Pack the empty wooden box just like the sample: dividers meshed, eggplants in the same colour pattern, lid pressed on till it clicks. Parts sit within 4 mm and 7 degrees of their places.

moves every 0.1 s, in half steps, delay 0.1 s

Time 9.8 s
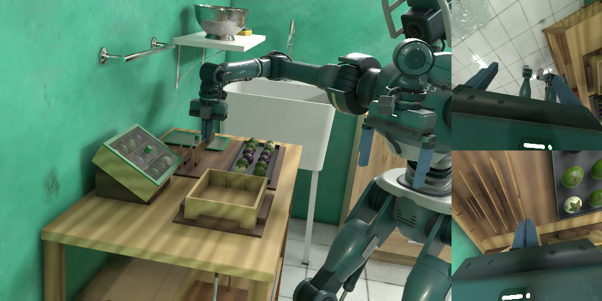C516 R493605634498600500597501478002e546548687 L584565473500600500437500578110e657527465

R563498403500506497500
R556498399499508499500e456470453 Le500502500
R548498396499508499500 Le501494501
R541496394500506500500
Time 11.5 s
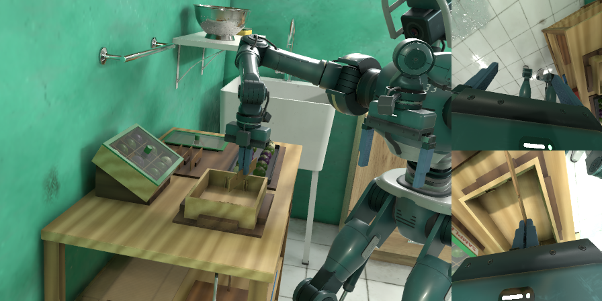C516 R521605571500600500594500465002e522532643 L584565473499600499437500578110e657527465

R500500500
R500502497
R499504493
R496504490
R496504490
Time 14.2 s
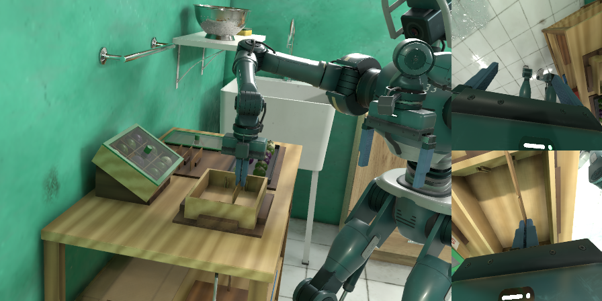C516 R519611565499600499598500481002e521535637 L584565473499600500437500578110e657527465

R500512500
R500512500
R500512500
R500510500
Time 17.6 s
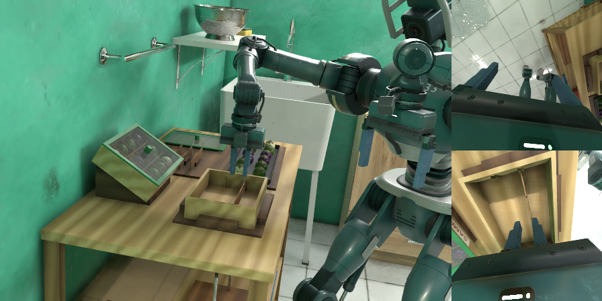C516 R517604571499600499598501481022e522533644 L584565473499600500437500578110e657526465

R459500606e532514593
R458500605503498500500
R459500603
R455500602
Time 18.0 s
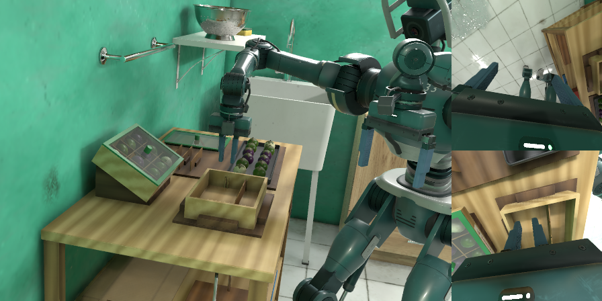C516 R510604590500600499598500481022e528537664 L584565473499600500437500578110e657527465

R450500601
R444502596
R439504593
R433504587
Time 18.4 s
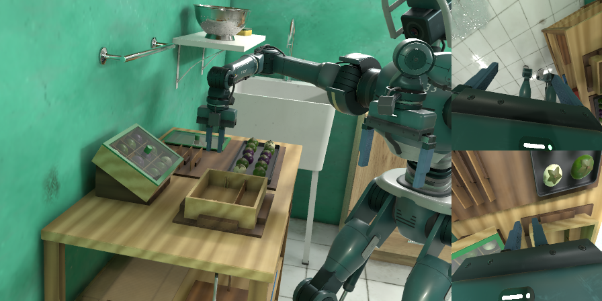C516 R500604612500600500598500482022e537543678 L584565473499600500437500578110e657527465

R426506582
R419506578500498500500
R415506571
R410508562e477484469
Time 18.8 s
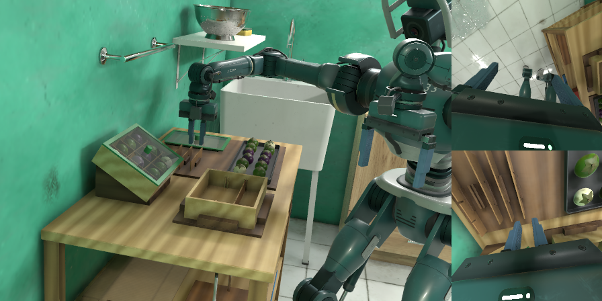C516 R483605632500600500598500483022e539545681 L584565473499600500437500578110e657527465

R409508558e466482458
R410506551e464486449
R421508544e464492444
R432506536
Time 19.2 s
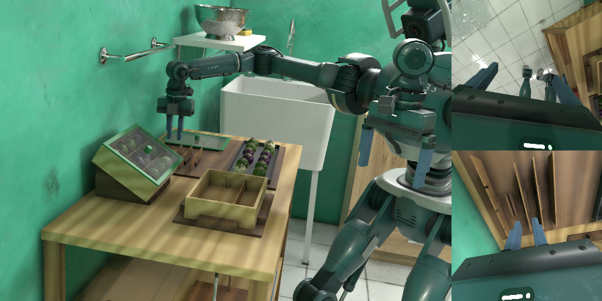C516 R465607645501600500599499483022e533542673 L584565473499600499437500578110e657526465

R442506529
R457506521
R468504513
R483500508
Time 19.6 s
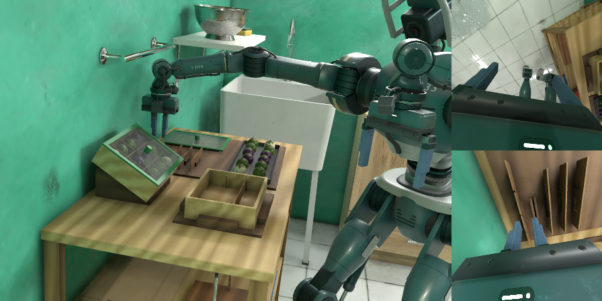C516 R453608652501600500599499483022e526543661 L584565473499600499437500578110e657526465

R494500503501500501500
hold
hold
R500522500
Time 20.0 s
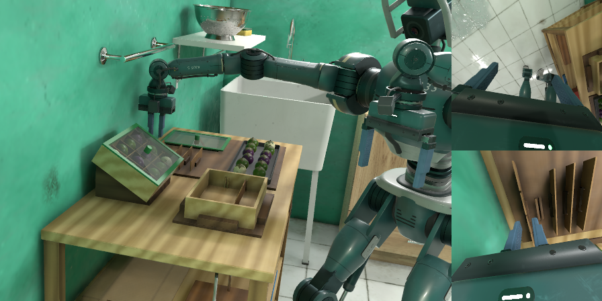C516 R451609653500600500599500483022e525544658 L584565473499600499437500578110e657526465

R499544501
R497556500
R499552499499500501500
R500544497
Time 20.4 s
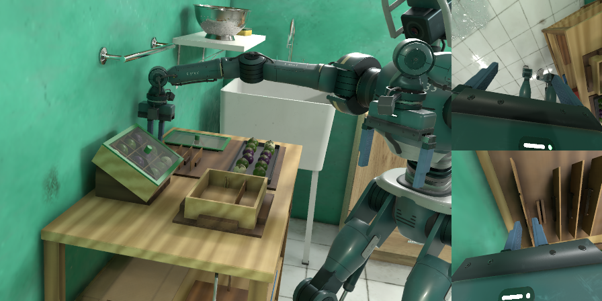C516 R451614653500600500599500483022e524547656 L584565473499600499437500578110e657526465

R501532501
R500518500
hold
hold
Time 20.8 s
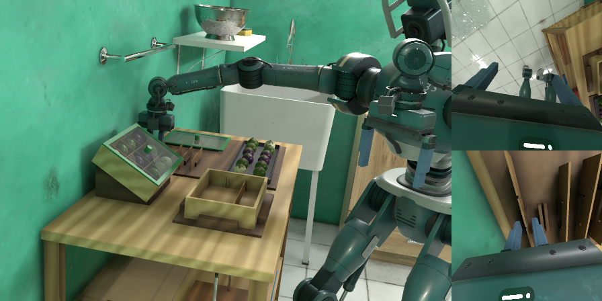C516 R451623653500600500599500483022e524550655 L584565473499600499437500578110e657526465

hold
R500500500500500500478
hold
hold
hold
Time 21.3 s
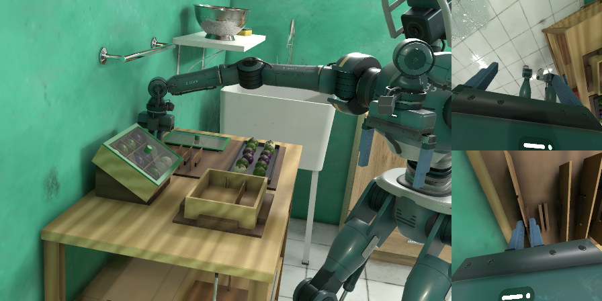C516 R451623653500600500599500483008e524551655 L584565473499600500437500578110e657526465

hold
hold
R500486500
R500462500
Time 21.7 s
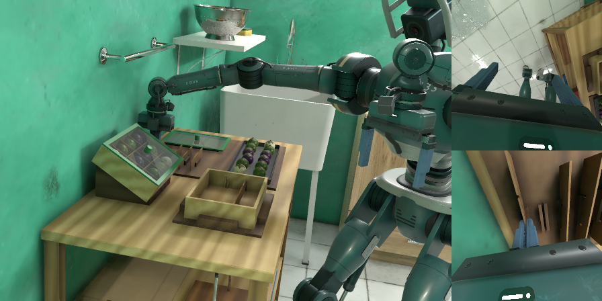C516 R451623653500600500599500483002e524551655 L584565473499600499437500578110e657526465

R511440498
R527424491
R552434482
R577462472500498500500
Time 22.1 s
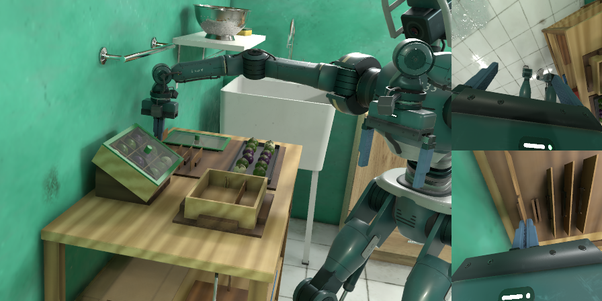C516 R454610652499600500599501483002e527544662 L584565473500600500437500578110e657526465

R596484465501496499500
R603492461500496497500
R605492457500496497500
R602494451499494499500
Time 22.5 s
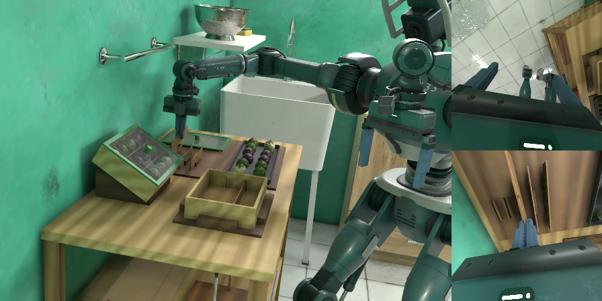C516 R474606644499600500599501485002e538544679 L584565473500600500437500578110e657526465

R597494440499494499500
R588494427500494497500
R577496415
R563496403500494497500
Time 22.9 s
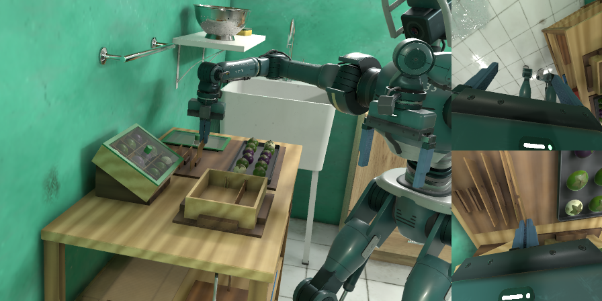C516 R491604633498600500599502489002e544547686 L584565473500600500437500578110e657526465

R549498397e461472455
R536498392499494499500e450460437
R525498389499494499500e446460424
R520498386499494499500
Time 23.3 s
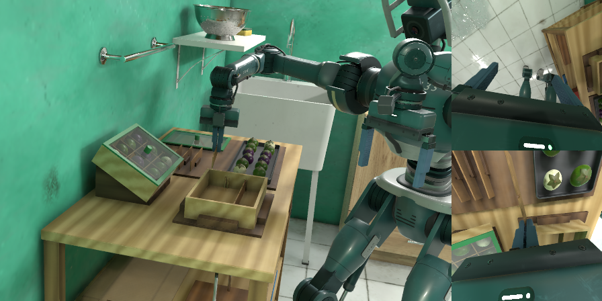C516 R503604609499600500600501494002e536541677 L584565473500600499437500578110e657526465

R515498390499496499500
R512498399500496500500
R510498408500496500500
R510500420497496500500
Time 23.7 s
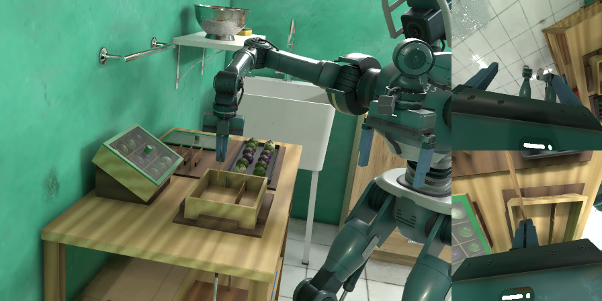C516 R506603586500600501600500497002e526535658 L584565473499600499437500578110e657526465

R508500438
R504506455500498500500e490490457
R502508470
hold
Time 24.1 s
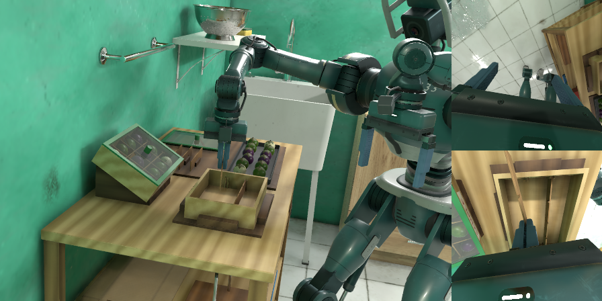C516 R507604575500600500600500498002e522533646 L584565473499600499437500578110e657526465

R500502497
hold
hold
hold
R499502496
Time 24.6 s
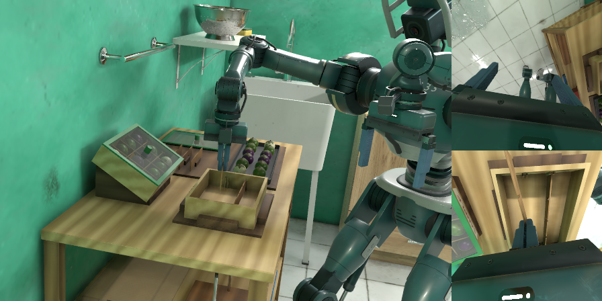C516 R507604573500600500600500498002e522533644 L584565473499600500437500578110e657526465

R497506491
R499506490499500501500
R499506490
R499506490
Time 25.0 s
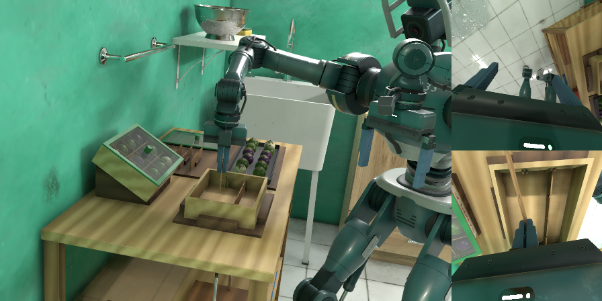C516 R507605572500600500600500499002e522533642 L584565473499600500437500578110e657526465

R498506489
R498506489
R499506490
R499506490
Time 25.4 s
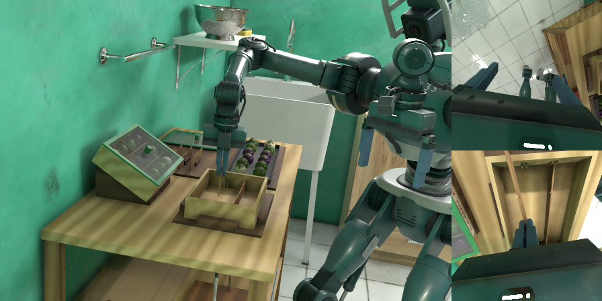C516 R506607569499600500600501499002e521534640 L584565473499600499437500578110e657526465

R497506491
R500508494
R500510497
R500510500499504501500
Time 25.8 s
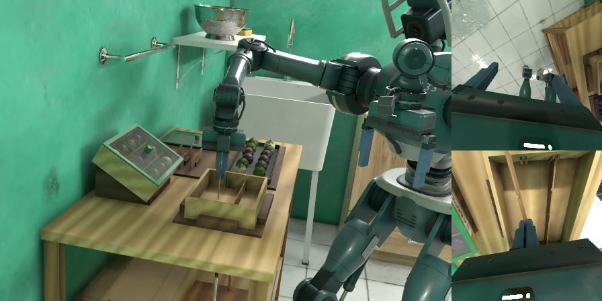C516 R506608568499600500600501498002e521534638 L584565473499600499437500578110e657526465

R500508500499512501500
R501508501500520500500
R499506501500524500500
R499506501500522500500
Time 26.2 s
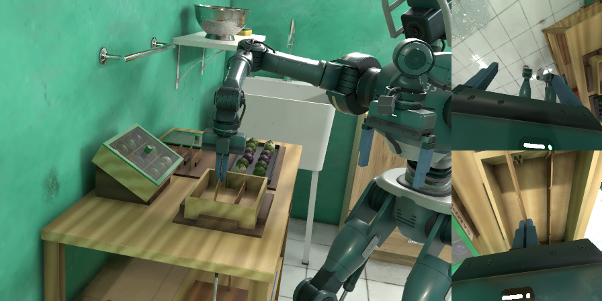C516 R506610568499600499599501488002e521535638 L584565473499600499437500578110e657526465

hold
hold
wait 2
R501502499
R501504499
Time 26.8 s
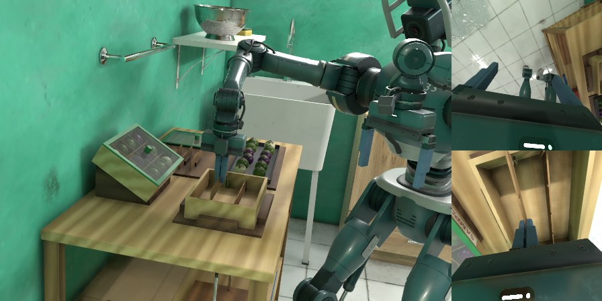C516 R506611568499600499598501481002e521535638 L584565473499600499437500578110e657526465

R500508500
R500512500
R500512500
R500512500
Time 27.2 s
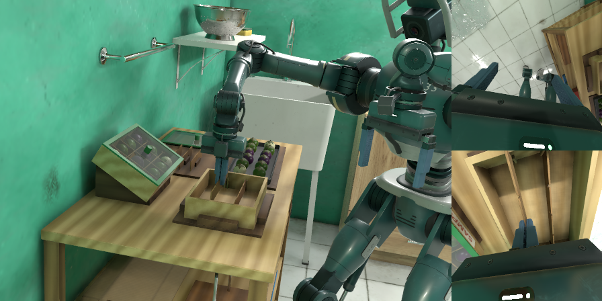C516 R506612568499600499598501481002e520536638 L584565473499600499437500578110e657526465

R500512500
R500512500
R500512500
R500512500
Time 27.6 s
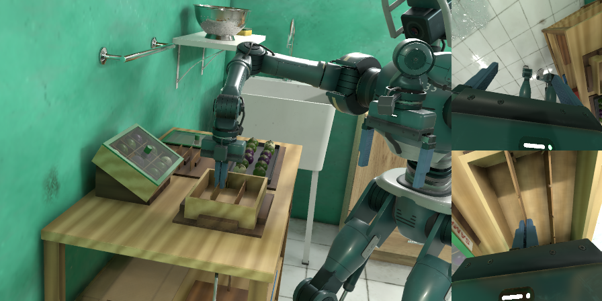C516 R506615568499600499598501481002e520537637 L584565473499600499437500578110e657526465

R500512500
R500510500
R500512500
R500512500
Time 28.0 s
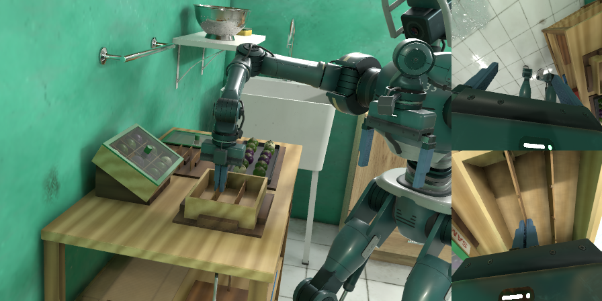C516 R506617568499600499598501481002e520538637 L584565473499600499437500578110e657526465

R500512500
R500512500
R500512500
R500510500
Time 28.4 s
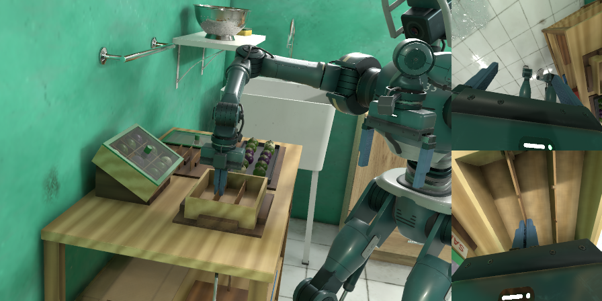C516 R506620568499600500598501481002e520539636 L584565473499600499437500578110e657526465

R500506500
hold
hold
R500500500
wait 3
R500500500500500500520
hold
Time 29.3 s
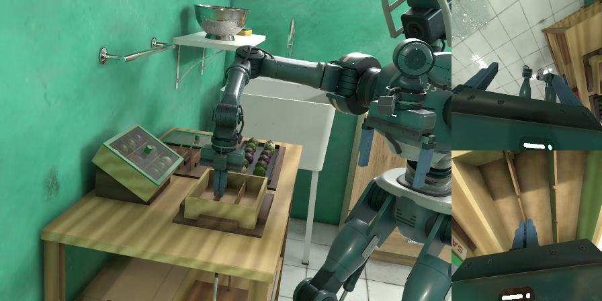C516 R506621568499600499598501481002e520540636 L584565473499600500437500578110e657526465

hold
hold
hold
hold
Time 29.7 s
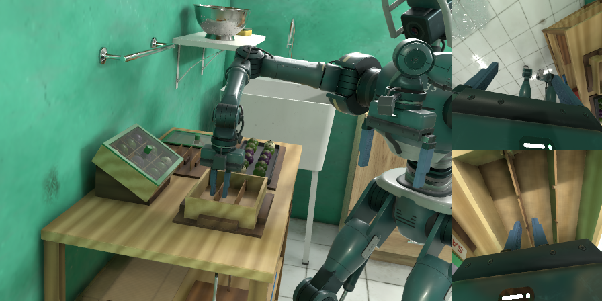C516 R506621568499600499598501481022e520540636 L584565473499600499437500578110e657526465

R500494500
R500474500
R499448501
R497424511
R495422530500500497500
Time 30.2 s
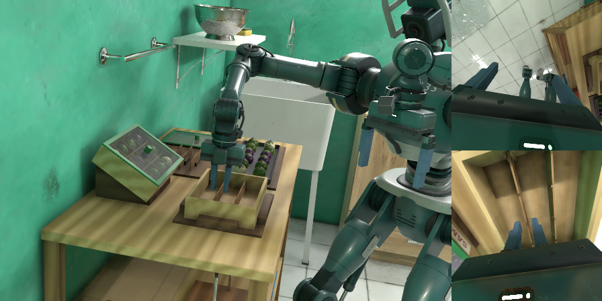C516 R506615568499600499598501481022e520538638 L584565473499600500437500578110e657526465

R489448565
R484480597
R480498614
R479500612e535514593
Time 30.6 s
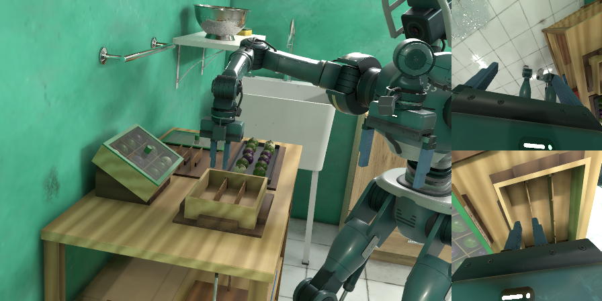C516 R504604580500600499598500481022e523535651 L584565473499600500437500578110e657526465

R479500610503498500500e539514586
R476500610
R469502608
R462504606
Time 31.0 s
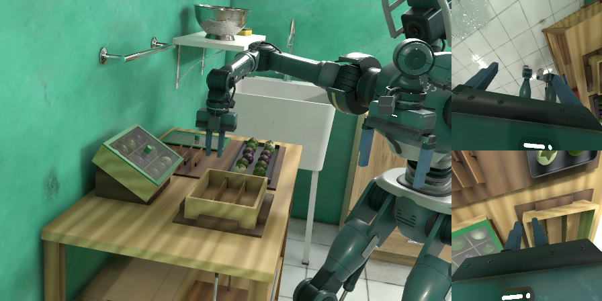C516 R500604601500600499598500482022e532539670 L584565473499600500437500578110e657526465

R455504602
R447506599
R440508594501500499500
R435510588
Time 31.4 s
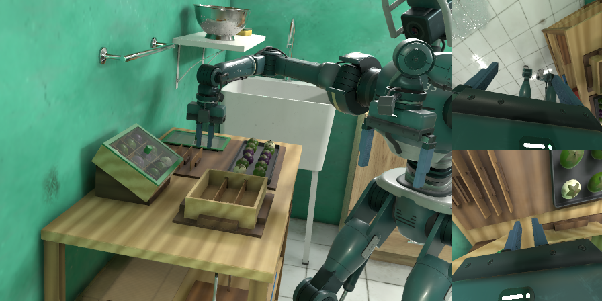C516 R491605625500600500598500482022e540544681 L584565473499600500437500578110e657526465

R435508577
R438508566
R444508552501498501500
R450508541
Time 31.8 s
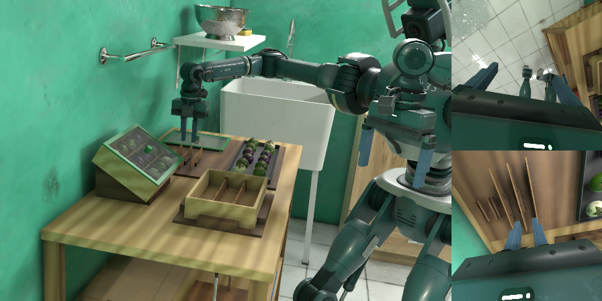C516 R477607642501600500598499482022e540545681 L584565473499600499437500578110e657526465

R462506530
R472504520e491490484
R485502511
hold
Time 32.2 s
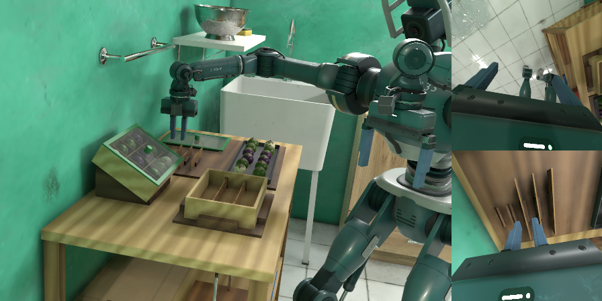C516 R469609650501600500599499483022e537544678 L584565473499600499437500578110e657526465

R500500500
hold
R500506500
R500526500
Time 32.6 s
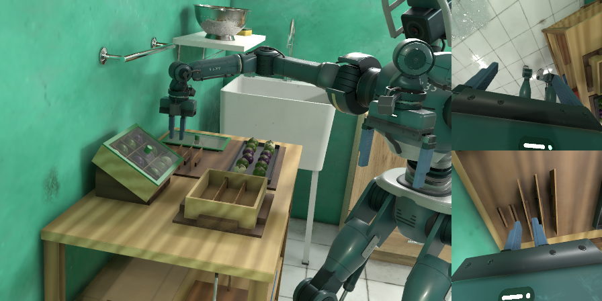C516 R469609650501600500599499483022e537543678 L584565473499600499437500578110e657526465

R501544499499500501500
R501554499
R500552500
R500542500
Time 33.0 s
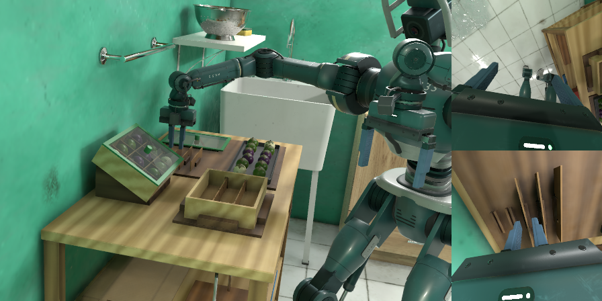C516 R469618650500600500599500483022e536545677 L584565473499600499437500578110e657526465

R500530500
R500516500
hold
hold
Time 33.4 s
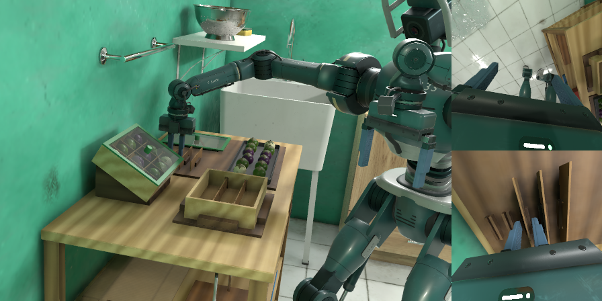C516 R469623650500600500599500483022e535546676 L584565473499600499437500578110e657526465

R500498500500500500478
hold
R500500500
hold
hold
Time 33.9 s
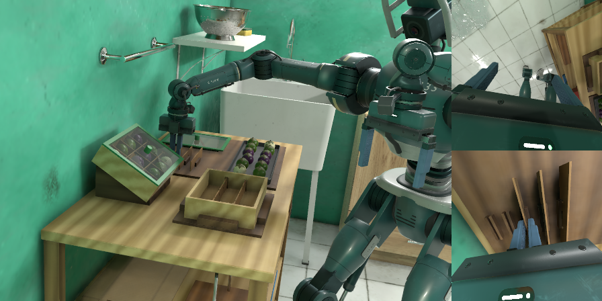C516 R469623650500600500599500483004e535546676 L584565473499600500437500578110e657526465

hold
R500500500
R500484500
R500460500
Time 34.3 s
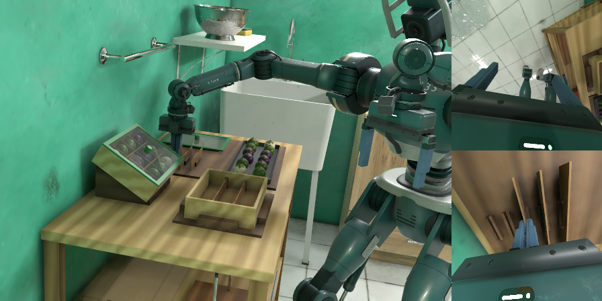C516 R469623650500600500599500483002e535546676 L584565473499600500437500578110e657526465

R510436493
R527422485
R550436475499494499500
R572464466499486499500
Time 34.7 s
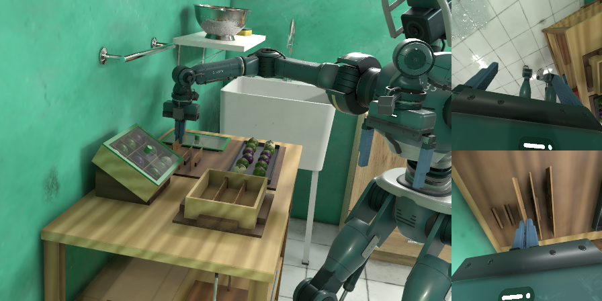C516 R472609648499600499599501483002e538545680 L584565473500600500437500578110e657526465

R581484460501476499500
R579492459501468499500
R571494450499464499500
R561496443499462499500
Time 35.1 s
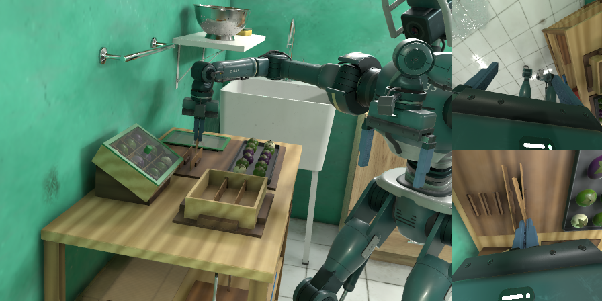C516 R488605639499600500600501502002e545547687 L584565473500600500437500578110e657526465

R553496434500460497500
R547496427500462497500
R538498424499462499500
R531500419499462499500
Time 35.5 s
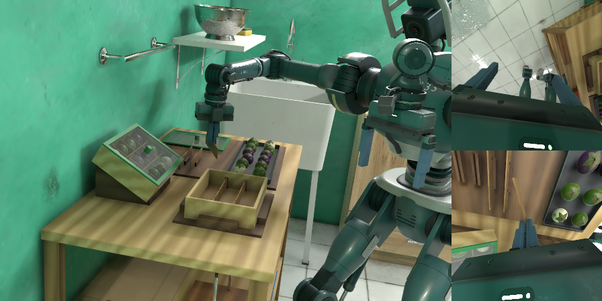C516 R499604625500600500596500529002e544547686 L584565473500600499437500578110e657526465

R524500417499462499500e459472453 Le500500500
R519500417500464500500
R514498416499462501500
R514504416499462499500
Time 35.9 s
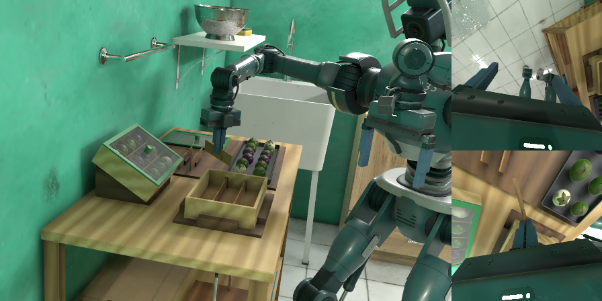C516 R504604608500600500584500554002e536542676 L584565473500600499437500578110e657526465

R510502414499462499500
R510502414500462500500
R512500416499462501500e469478425
R512500416497464500500
